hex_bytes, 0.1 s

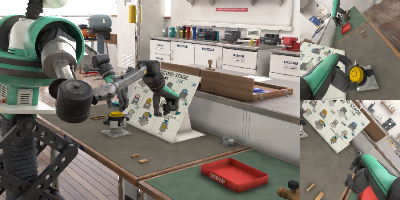R 51 388 1377, 0 100 -2, 65 2 76, 5, tips 17 32 106, 18 62 108, 7 43 74, -10 40 66, -21 39 59. L -145 421 1661, 1 100 1, -77 0 64, 58, tips 16 -11 124, 24 -83 126, 7 -84 125, -10 -40 65, -22 -40 58. Base. Camera 545, 0 23 97, 100 -1 0

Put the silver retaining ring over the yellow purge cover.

800800800800800800F268008008008008008008008008008008008008008008008068017DF800800800682800800800800800800800800800800800800800800800800800800
